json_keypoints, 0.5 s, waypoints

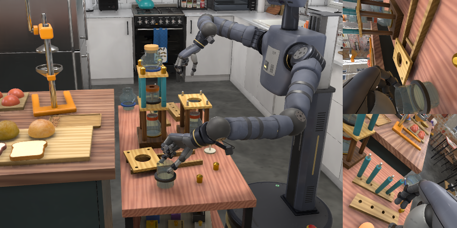R 470 -141 203, 0 0 -100, 100 0 0, 35, tips 15 22 124, 24 72 125, 6 72 125, -10 40 66, -21 39 60. L 675 496 78, 69 13 -71, -19 98 0, 35, tips 14 -12 124, 15 -81 125, 6 -43 74, -10 -40 66, -22 -39 60. Base. Camera 865 1621 699, -17 -92 -36, -98 18 0
{"right": {"points": [470.1, -140.4, 323.1, 442.8, -140.4, 203.1, 498.0, -140.7, 203.2], "thumb": [15.2, 21.7, 124.4], "index": [23.9, 72.3, 125.1], "middle": [6.1, 71.5, 125.1], "ring": [-9.7, 40.0, 65.8], "little": [-21.5, 38.8, 59.8]}, "left": {"points": [591.9, 479.6, 163.4, 669.6, 522.8, 78.2, 680.1, 468.5, 78.2], "thumb": [14.3, -11.9, 124.3], "index": [14.8, -81.0, 125.1], "middle": [6.1, -43.5, 74.0], "ring": [-9.9, -40.3, 66.3], "little": [-21.5, -39.0, 59.8]}, "base": [0.0, 0.0, 0.000]}

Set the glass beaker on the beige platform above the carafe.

{"right": {"points": [470.1, -140.4, 323.0, 442.9, -140.3, 202.9, 498.2, -140.6, 203.1], "thumb": [14.4, 22.4, 124.5], "index": [23.7, 72.6, 125.6], "middle": [6.1, 70.7, 125.1], "ring": [-9.8, 40.2, 65.4], "little": [-21.3, 39.3, 59.3]}, "left": {"points": [590.1, 476.7, 176.3, 669.8, 512.2, 91.6, 677.2, 474.1, 91.5], "thumb": [16.3, -23.8, 123.3], "index": [16.1, -66.7, 124.2], "middle": [6.2, -43.5, 68.3], "ring": [-9.8, -40.2, 61.2], "little": [-20.3, -40.0, 55.0]}, "base": [0.0, 0.0, -0.001]}
